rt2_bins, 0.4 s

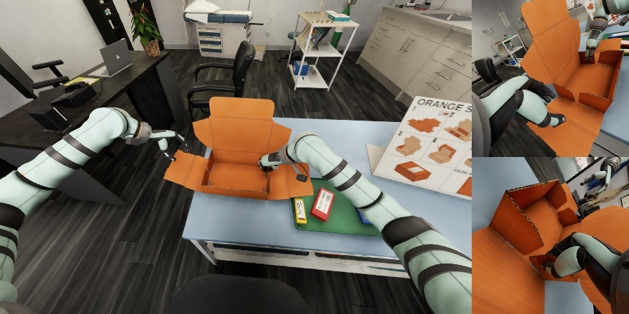R 532 -78 42, 21 -3 -98, 14 99 0, 0, tips 13 33 103, 17 41 104, 5 43 104. L 514 237 133, -23 -35 -91, -82 57 -1, 35, tips 13 -15 105, 17 -63 106, 4 -64 105. Base. Head 4 40. Camera 167 8 541, 65 6 -76, 8 -100 -1

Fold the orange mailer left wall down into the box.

0 128 128 128 128 128 128 255 128 128 128 128 128 128 128 128 128 123 169 124 111 140 142 144 128 128 128 128 128 128 128 128 128 128 128 128 128 128
